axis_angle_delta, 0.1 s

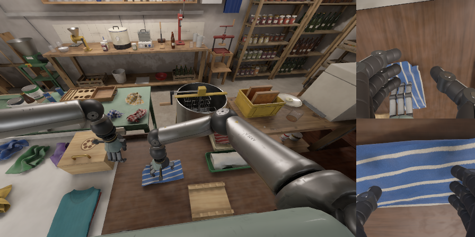R 412 55 45, 0 0 -100, -8 100 0, 95, tips 0 -58 145, 23 55 147, 0 55 147, -23 55 147. L 466 257 186, -1 0 -100, 98 -18 -1, 40, tips 0 30 145, 23 -28 147, 0 -28 147, -23 -28 147. Base. Camera 135 -7 778, 68 -8 -73, -11 -99 0

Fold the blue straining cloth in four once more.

right position: 0.0 0.1 -0.4; gripper: 9.6; thumb: 0.0 0.0 0.0; index: 0.0 0.0 0.0; middle: 0.0 0.0 0.0; ring: 0.0 0.0 0.0
left position: 0.0 0.0 0.0; thumb: 0.0 0.0 0.0; index: 0.0 0.0 0.0; middle: 0.0 0.0 0.0; ring: 0.0 0.0 0.0
base: 0.0 0.0 0.0
